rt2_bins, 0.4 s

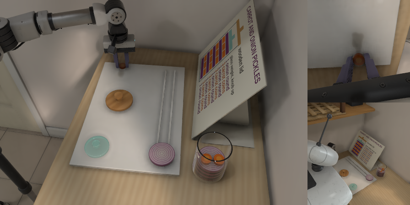R 516 526 27, 1 1 -100, -98 -21 -1, 27. Base. Camera 765 -260 717, -11 66 -75, 99 15 -1

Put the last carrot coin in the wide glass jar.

0 128 128 140 128 128 128 212 128 128 128
